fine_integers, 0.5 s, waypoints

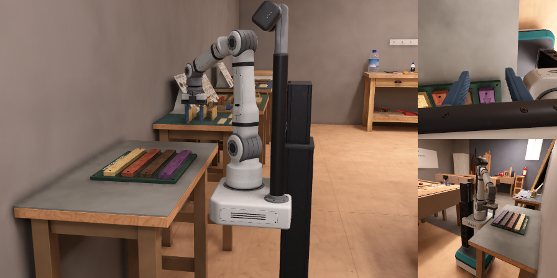R 322 -267 152, 0 1 -100, -100 -2 0, 54. Base. Camera -129 1768 505, 18 -96 -21, -98 -18 0
32176,-26733,15235,-22375,21971,31,5385,0,0,0

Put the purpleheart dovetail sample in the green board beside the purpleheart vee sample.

done
